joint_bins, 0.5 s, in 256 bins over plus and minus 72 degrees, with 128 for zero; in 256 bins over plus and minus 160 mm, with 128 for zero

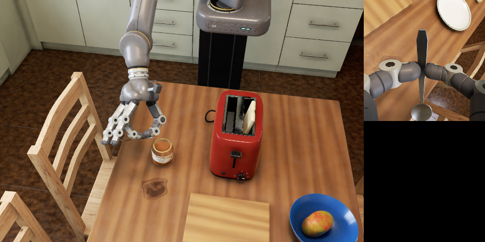R joints 44 40 26 100 61 18 -52, 763 -180 1009, 70 19 -69, 58 -72 39, 3, tips 0 -17 158, 30 108 170, 0 10 160, -30 108 169. Torso joints 796. Camera 1473 51 1849, -68 -11 -72, -16 99 0

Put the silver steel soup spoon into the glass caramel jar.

147 130 150 140 194 117 71 0 128 128 128 128 128 128 128 128 128 128 128 128 128
